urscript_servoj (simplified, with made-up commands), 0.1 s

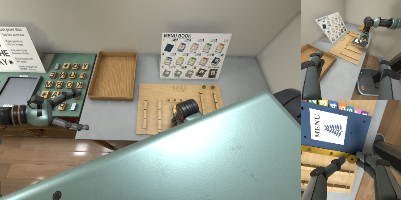R joints -31 0 122 1 -91 -170, 247 -237 77, 0 1 -100, -99 17 0, 25, tips 0 -22 146, 12 20 147, -12 21 146. L joints -2 37 122 96 -85 30, 381 144 355, 0 -87 -50, -100 0 0, 126, tips 0 75 145, 12 -74 147, -12 -74 147. Torso joints 875. Base. Camera 109 -22 816, 41 -16 -90, -37 -93 0
right: servoj([-0.5422, 0.0048, 2.1333, 0.0108, -1.5921, -2.9677])
right: rq_move(204)
right: set_thumb([0.000, -0.022, 0.146])
right: set_index([0.012, 0.020, 0.147])
right: set_middle([-0.012, 0.021, 0.146])
left: servoj([-0.0298, 0.6519, 2.1253, 1.6737, -1.4892, 0.5234])
left: rq_move(0)
left: set_thumb([0.000, 0.075, 0.145])
left: set_index([0.012, -0.074, 0.147])
left: set_middle([-0.012, -0.074, 0.147])
set_torso([0.875])
set_base([0.000, 0.000, 0.0000])

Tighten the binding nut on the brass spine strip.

right: servoj([-0.5412, 0.0080, 2.1321, 0.0130, -1.5919, -2.9616])
right: rq_move(205)
right: set_thumb([0.000, -0.022, 0.145])
right: set_index([0.012, 0.020, 0.146])
right: set_middle([-0.012, 0.020, 0.146])
set_base([0.000, 0.000, 0.0002])
